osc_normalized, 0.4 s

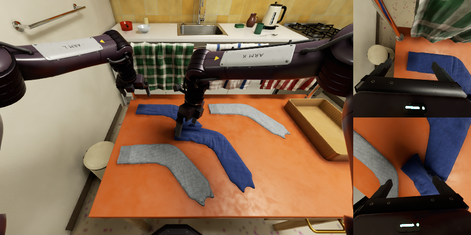R 515 -42 908, -14 15 -98, 75 -62 -20, 110. L 700 200 943, 34 0 -94, -1 -100 0, 110. Base. Head 0 46. Camera 138 1 1359, 69 0 -72, 0 -100 0

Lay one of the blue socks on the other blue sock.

[0.210, -0.130, 0.156, -0.174, -0.166, 0.038, -1.00, 0.000, 0.000, 0.000, 0.000, 0.000, 0.000, -1.00, 0.000, 0.000, 0.000, 0.000, 0.000]
